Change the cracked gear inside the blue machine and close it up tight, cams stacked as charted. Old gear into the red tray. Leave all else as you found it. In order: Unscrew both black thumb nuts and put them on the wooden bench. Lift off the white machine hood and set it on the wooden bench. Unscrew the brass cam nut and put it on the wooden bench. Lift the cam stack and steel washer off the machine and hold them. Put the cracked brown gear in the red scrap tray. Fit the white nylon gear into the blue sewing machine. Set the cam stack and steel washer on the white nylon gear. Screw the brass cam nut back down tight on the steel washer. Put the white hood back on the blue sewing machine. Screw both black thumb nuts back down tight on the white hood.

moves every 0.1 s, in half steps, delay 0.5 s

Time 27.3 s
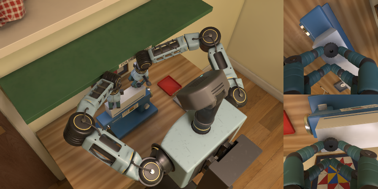C554 R494770461485597518424500436022t518482630i519519631m481505627r481493627e576695461 L466771429498599513479487597021t519520631i519482630m481494626r481507626e447695351

R513506479518344482500e500516506 L474500496518340482500
R517506483517344483500e500516506 L477500490517342483500
R519504487514356483500e499514504 L481500489514352483500
R515504492510398488500 L488502490510396488500
R508502494505444494500 L494502492507442492500
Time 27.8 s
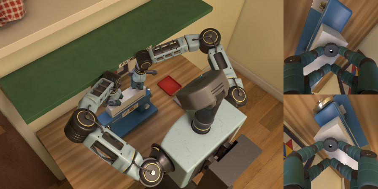C554 R493770457482598509522513403022t518481631i519519630m481505627r481493627e577699462 L463770433492598519404488524021t519520631i519482630m481494626r481507626e450691352

L498500496504476498500
hold
hold
hold
Rt500513496i499483494m500495498
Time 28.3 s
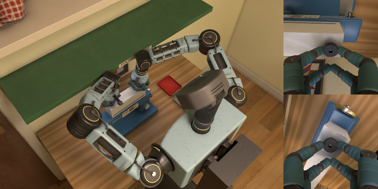C554 R496771454488599504594513470022t518481631i519518630m481505627r481493627e577702463 L459770432484597517429501430021t519518630i519481630m481494626r481507626e454686353

R501500498t500506498i499492498m500498499r500502499 L501502498500500500500t500494498i500509497m500502499r500498499
R501498498500504500500t500499500i500501500m500501500r500499500 L501502498500504500500t500501500i500499500m500499500r500501500
R500498497500506500500t500498500i500502500m500502500r500498500 L503502500500506500500t500503500i500498500m500498500r500502500
R498498499500512503500t500496500i500504500m500504500r500496500 L503500500500512500500t500504500i500496500m500496500r500504500
R496498499499530504500t500494500i500507500m500513502r500490502 L506500502497530503500t500506500i500495500m500489502r500511502
R493496502495554506500t500496500i500508500m500515503r500487503 L507498504495554506500t500507501m500486504r500513504
